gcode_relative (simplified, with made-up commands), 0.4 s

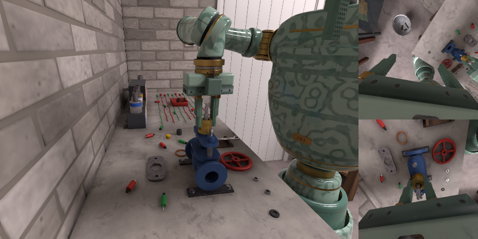R 497 -68 163, 0 0 -100, -95 30 0, 27. L 513 231 356, 0 0 -100, 0 -100 0, 110. Base. Camera 771 288 334, -45 -82 -35, -88 48 0

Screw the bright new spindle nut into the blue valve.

T1 G91 G1 X-0.1 Y0.0 Z-0.3 A0.2 B-0.1 C-51.4 S15.8
